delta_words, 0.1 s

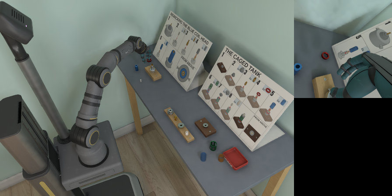R -102 929 1234, 0 100 0, 48 0 87, 27, tips 12 19 104, 20 59 105, 6 59 105. Base. Camera 1852, -7 71 70, 99 10 0

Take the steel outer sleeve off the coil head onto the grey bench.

R right 29 down 19 near 16 tipaway 0 close 1t500500500i500500500m500500501 B500500500
